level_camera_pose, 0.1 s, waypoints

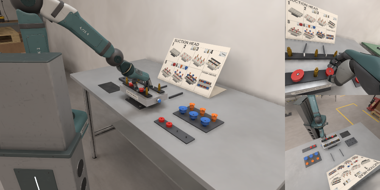R -9 408 936, -1 93 37, 100 0 3, 18, tips 7 31 123, 26 64 126, 6 64 124. Base. Camera 511, 0 43 90, 100 1 0
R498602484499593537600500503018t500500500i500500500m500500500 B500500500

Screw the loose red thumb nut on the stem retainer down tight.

R498602484499593537600500503026t500495499i501504499m500506500 B500500501
